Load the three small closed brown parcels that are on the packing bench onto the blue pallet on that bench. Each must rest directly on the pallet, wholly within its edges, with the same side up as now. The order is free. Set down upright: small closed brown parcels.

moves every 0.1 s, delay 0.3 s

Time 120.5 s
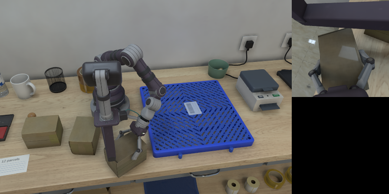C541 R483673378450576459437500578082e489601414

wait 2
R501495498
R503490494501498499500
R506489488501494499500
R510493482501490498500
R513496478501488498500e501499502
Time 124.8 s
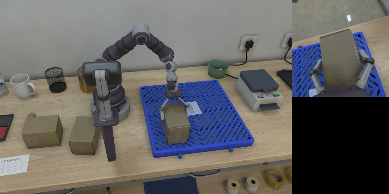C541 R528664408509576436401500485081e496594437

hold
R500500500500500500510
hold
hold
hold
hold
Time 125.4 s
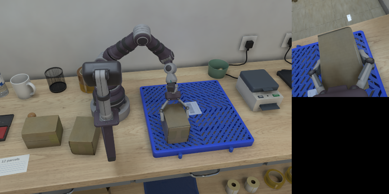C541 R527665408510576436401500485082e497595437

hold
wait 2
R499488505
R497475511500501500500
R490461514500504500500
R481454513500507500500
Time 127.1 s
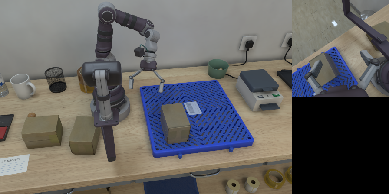C541 R495631409485576437403502525091e464579446

R433490485501519496500e466511523
R432495485501519496500e475513527
R432501485501519496500e482512525
R432506486501519495500
R433512487501519495500
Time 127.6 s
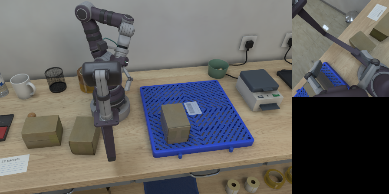C541 R470624404475579444412506547091e449581452

R434517488501519496500
R435523489501520497500
R436527491501520497500
R440532495501521498500
R444535499501521500500
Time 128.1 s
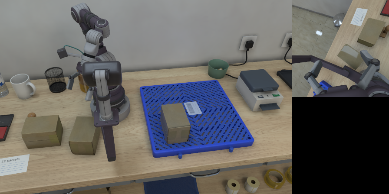C541 R443628397468582453428511569091e443585459

R452537503502521502500
R458537507502521503500e508491466
R466537511502521505500e501496464
R471535514502521506500e489503465
R478534516503520508500
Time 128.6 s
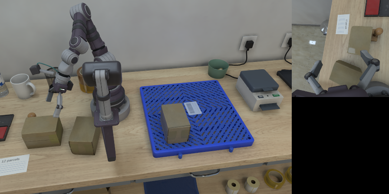C541 R418644396457584468454510588091e445582450

R484532517504518508500
R489528516504515508500
R493522514504512507500
R496514509
hold
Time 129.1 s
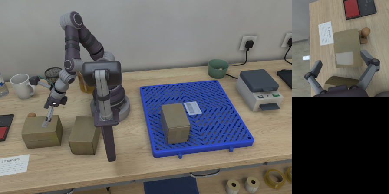C541 R410657402444581484477504597091e439584439

R499502502501502501500
hold
hold
R500500500500500500500
R499503499
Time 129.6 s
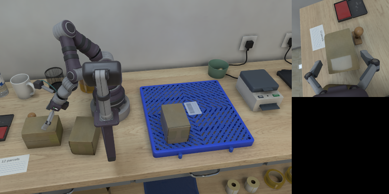C541 R408662405439579491486500599091e434589432

R496510499
R493516498500501500500
R490520498
R489520498
R489518498
R490516499
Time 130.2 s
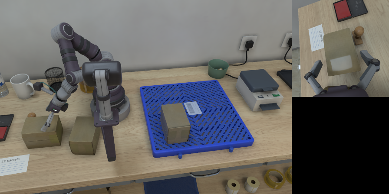C541 R407665404439579492487500599091e431593430

R491514499
R493510500
R496506500
hold
hold
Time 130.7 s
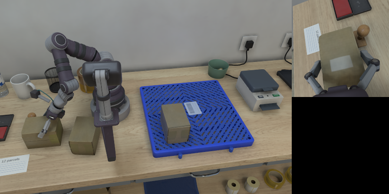C541 R403672403439579492487500599091e427598428

R500500500500500500489
hold
hold
hold
hold
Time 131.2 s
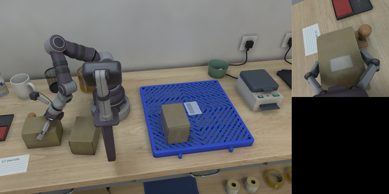C541 R402674403439579492487500599091e426600428

hold
hold
R500500500500500500495
hold
hold
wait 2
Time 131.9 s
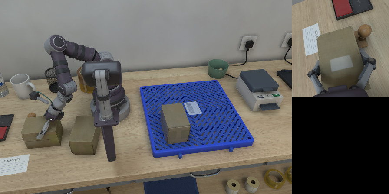C541 R402674403439579492487500599084e426599428

R500493499500499500500
R501485497
R504476494500496500500
R507471491500494499500
R508470490500493499500
R508473490500494499500
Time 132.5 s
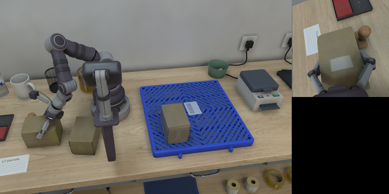C541 R402672403439579492486500599084e427598429

R506482493
R503490496500498500500
hold
hold
hold
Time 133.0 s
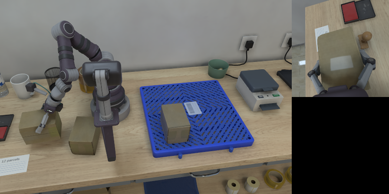C541 R405661400441579487479500598084e433590433

R504488494500497500500
R510476489500493499500
R517463482500489499500
R524456477500486499500
R531452473500484499500
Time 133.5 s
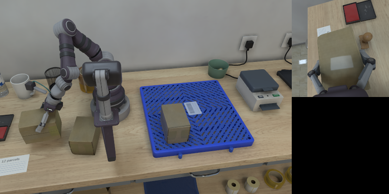C541 R406656398441580485475500597084e436587435

R539453472500483499500
R547459473500481500500e530491509
R554467475501480501500e516496506
R560475481500479501500
R565481488500478501500
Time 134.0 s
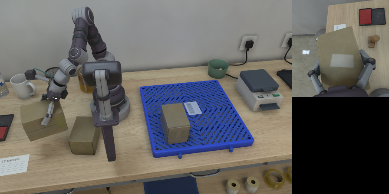C541 R418639388446580474457501590084e449581439

R568486498499478500500
R568490507499477500500
R568493515499477500500
R566495520499477500500
R566496524499477500500
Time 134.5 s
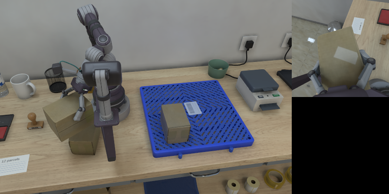C541 R444630383455579459432499573084e453579441

R565497526500477499500
R565497527500478499500
R565498528500478499500
R565498528500478499500
R565498529500478499500
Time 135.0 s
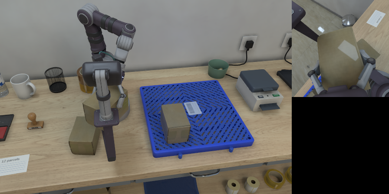C541 R472628392471579446412499547084e453579442

R565498529500478499500
R565498530500477499500
R564498531500477499500
R564498532500477499500
R563500533499477499500
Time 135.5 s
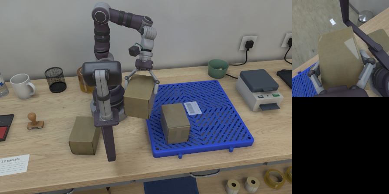C541 R498627404489578439402499517084e464579443

R563503534499477499500
R562509533500476499500
R561516533500476499500
R558524531500476499500
R554532530500476499500
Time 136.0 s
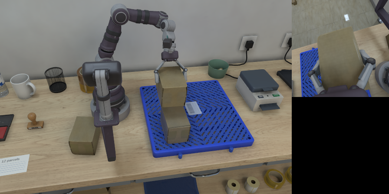C541 R524628418508578438401499485084e478582449

R548539528501476499500
R543544526501477499500
R536545523501479499500
R530544520501482499500
R523540516501484499500
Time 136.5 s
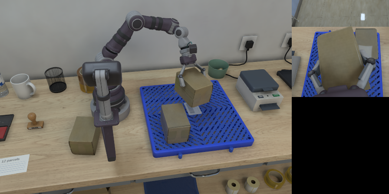C541 R548642431530578446413498450084e492591454

R518537513501487499500
R512532508501491499500
R507528505
R503522502
R501517501
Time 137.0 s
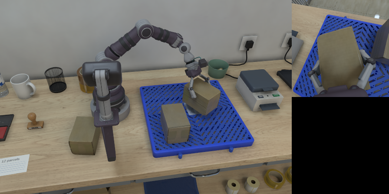C541 R557658437540579454425499433084e498598455

hold
hold
hold
hold
R500501500500500500510
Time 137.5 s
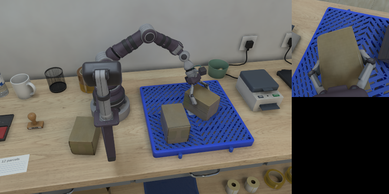C541 R559666438542579455427500431084e501602455

hold
hold
hold
hold
hold
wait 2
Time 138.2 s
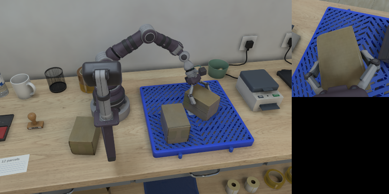C541 R559666438542579455427500431092e501602455

R496486504
R492473508
R486464508500505500500
R482463503501511501500
R480469497501518502500
R480477491501522502500
R480482487501524502500
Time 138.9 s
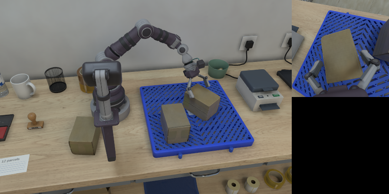C541 R556658440541579454425500433092e498598456

R480485486502525502500
R480485486502525502500
R480485486502525501500
R479485486501525501500
R479485486501525501500
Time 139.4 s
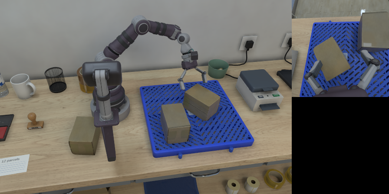C541 R547648436523581446408499460092e495595457

R478485486502525501500
R477484486502525501500
R476484487502525501500
R475483487501525501500
R473483487501525500500
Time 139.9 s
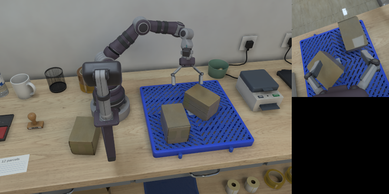C541 R537641429499583444400498499092e496596458

R470483488501525500500
R467483489501525500500
R464483490500525500500
R462483491500525500500
R459484492500526500500
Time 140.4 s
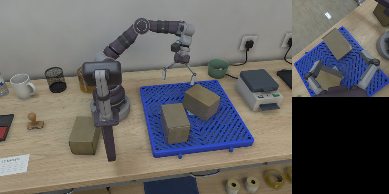C541 R527635424481584448405498531092e496597459

R457484492501526500500
R456484493501526500500
R454484493501525500500
R452484492501525500500
R450485491500525500500
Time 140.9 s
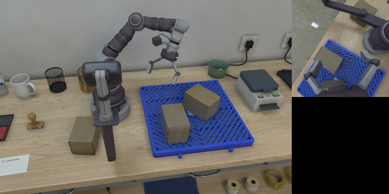C541 R511627421465584459422498563092e492594461

R449485491500525499500
R449488490499525499500
R449491489499525499500
R451496487499525499500
R453500486498525499500
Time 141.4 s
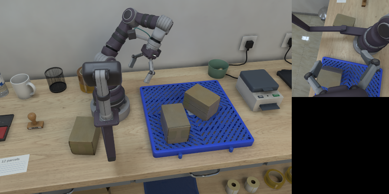C541 R489620417454586477453499588092e487590462

R455506486498525499500
R457510486497525500500
R458515487497524500500
R458517488497524499500
R457519489497524499500
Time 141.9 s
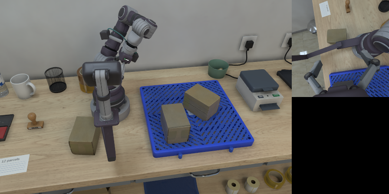C541 R470621411451587493488502599092e483585456

R457521491497525498500
R457522492497524498500
R457523493497524498500
R459524494497524499500
R461524495497524499500
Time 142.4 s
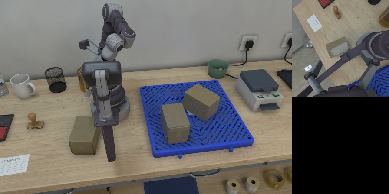C541 R452628407454589507524505597092e469579445

R463524495497524499500
R466523495497524498500
R471523495497525498500
R475523495497525499500
R480524494498525499500
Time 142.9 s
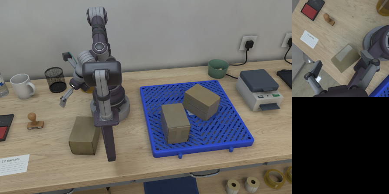C541 R436638404462590519557507582092e458580435

R485524494498524499500
R491524493499524499500
R496523493500524499500
R502523493501525499500
R507522492501525499500
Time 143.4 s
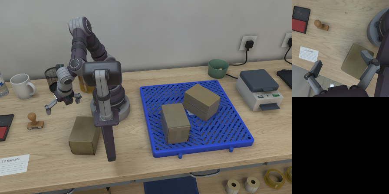C541 R428647403472592528580507559092e449584427

R513522491501525498500
R518522491502524498500
R523521491502523497500
R525519491502522497500e500516484
R525516492502519497500e501513487
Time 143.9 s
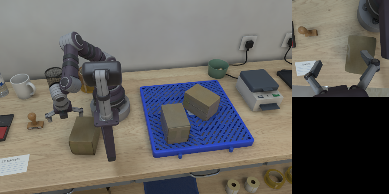C541 R431658399487592538597504523092e442593415

R522513493502515498500
R516509495501510498500
hold
hold
hold
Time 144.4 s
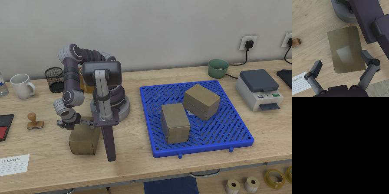C541 R440664396500591542600501499092e442598410

hold
R503504500
R505509501
R505514503
R503516506
R502518508
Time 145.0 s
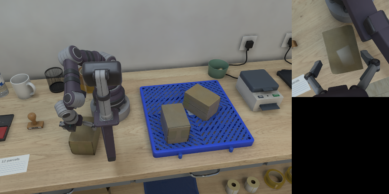C541 R442665396502591542600500496092e442600410

R501519508
R500518508
R500515507
R500509505
hold
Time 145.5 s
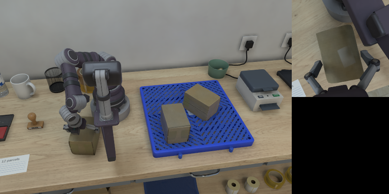C541 R443672398502591542600500496092e438603410

hold
R500501500500500500490
hold
hold
hold
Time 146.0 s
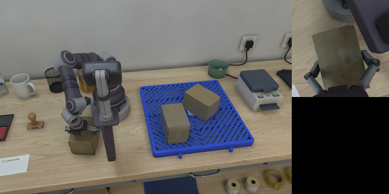C541 R443676400502591542600500496092e436604410

hold
R500500500
R500500500500500500495
hold
hold
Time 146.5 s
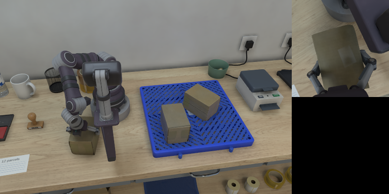C541 R443676400502591542600500496085e436604410

R496496498500499500500
R491491497500498500500
R486486497500495500500
R482483499500492501500
R480480503499489501500
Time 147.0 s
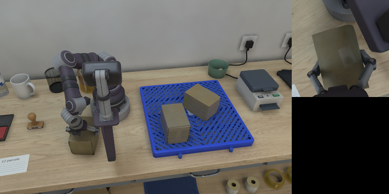C541 R442675399502591542600500497085e436604410

R480478507499487501500
R481477510499486501500
R483478511500486500500
R486480509500487500500
R488483507500489500500
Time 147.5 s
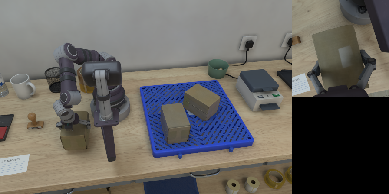C541 R434666401494591540599501512085e438597414

R493489504
R496494502
hold
hold
hold
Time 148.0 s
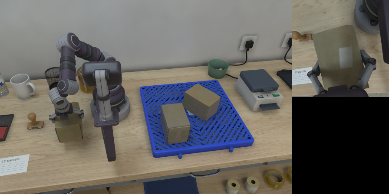C541 R430660403489591539597501526085e440593418

R495492502500495500500
R490483505499489500500
R487474507499483500500
R487468508499479501500
R490464508500477501500
R495462508500476501500
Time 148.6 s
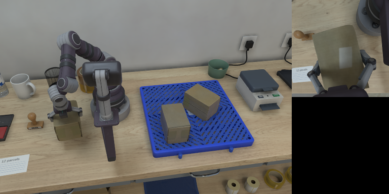C541 R428657404486592537594501533085e442589421

R502461507501476500500
R508461507501476500500
R516463506501475500500
R522465505501475501500
R529470504501475501500
